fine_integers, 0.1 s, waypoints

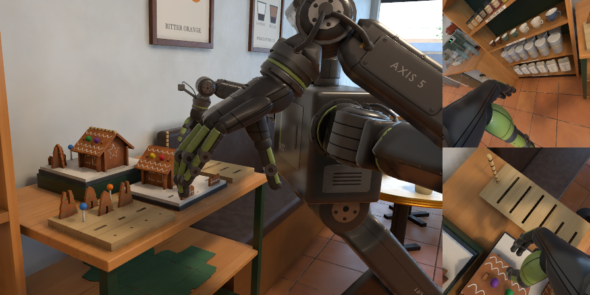R 336 -507 940, 55 42 -72, -34 -67 -66, 29, tips 15 25 124, 24 69 125, 6 69 125, -10 40 66, -21 39 60. L 305 399 1085, 0 0 -100, -100 0 0, 96, tips 15 12 123, 21 -106 124, 4 -106 125, -13 -107 122, -28 -104 102. Base. Camera 382 860 1236, -14 -97 -22, -99 13 2
33558,-50729,93971,-23485,7126,-5841,2936,1494,2464,12423,2415,6890,12526,638,6910,12533,-958,3999,6586,-2140,3868,5953,30489,39895,108515,22212,-22207,-13,9600,1509,1199,12309,2108,-10566,12423,400,-10619,12530,-1252,-10690,12154,-2813,-10437,10222,0,0,0

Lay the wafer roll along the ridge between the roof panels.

33256,-58958,92716,-24041,4812,-11544,3035,1512,2404,12385,2417,6885,12528,642,6947,12581,-962,3992,6549,-2121,3871,5962,30399,39862,108567,22211,-22211,-14,9600,1509,1198,12309,2108,-10565,12424,400,-10619,12530,-1252,-10690,12154,-2813,-10437,10222,19,-14,-2
